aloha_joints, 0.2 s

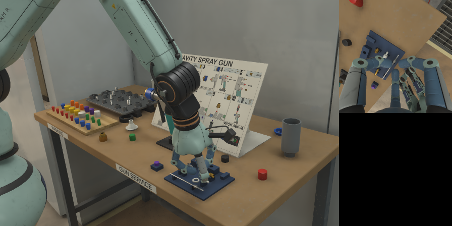R joints 51 34 110 39 27 95, 326 -370 847, 23 0 -97, -97 1 -23, 16, tips 0 -16 132, 14 8 132, -14 8 132. Torso joints 260. Base. Camera -170 -836 1268, 62 70 -35, 73 -68 -7
[0.894, 0.588, 1.924, 0.687, 0.478, 1.666, 0.11, 0.000, -0.016, 0.132, 0.014, 0.008, 0.132, -0.014, 0.008, 0.132, 0.260, 0.000, 0.000, 0.000]

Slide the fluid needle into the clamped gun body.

[0.893, 0.617, 1.925, 0.725, 0.448, 1.623, 0.11, 0.000, -0.016, 0.133, 0.014, 0.008, 0.133, -0.014, 0.008, 0.132, 0.260, 0.000, 0.000, 0.000]
